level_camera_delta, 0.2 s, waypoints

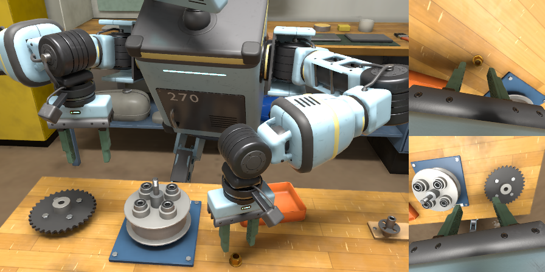R -232 373 578, 0 100 -1, -100 0 -4, 60. L 63 506 478, 0 100 1, -96 0 -29, 42. Base. Camera 1344, 0 49 87, 100 0 0

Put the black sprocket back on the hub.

R451504515501503500499 L499504498499500500500
